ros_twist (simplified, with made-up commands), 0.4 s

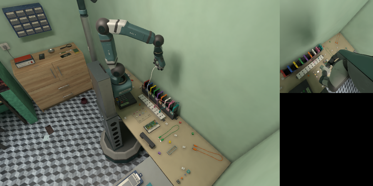R 318 -154 557, -9 53 -85, 26 -81 -53, 3, tips 19 33 107, 18 59 108, 7 45 62. Base. Camera -286 -880 1249, 37 58 -73, 85 -52 1

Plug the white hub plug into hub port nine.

twist: {linear: {x: 0.031, y: 0.254, z: -0.010}, angular: {x: 0.13, y: 0.26, z: 0.43}}
gripper: {position: 0.000}
thumb: {thumb_x: 0.000, thumb_y: 0.000, thumb_z: 0.000}
index: {index_x: 0.000, index_y: 0.000, index_z: 0.000}
middle: {middle_x: 0.000, middle_y: 0.000, middle_z: 0.000}
cmd_vel: {linear: {x: 0.000, y: 0.000}, angular: {z: 0.000}}
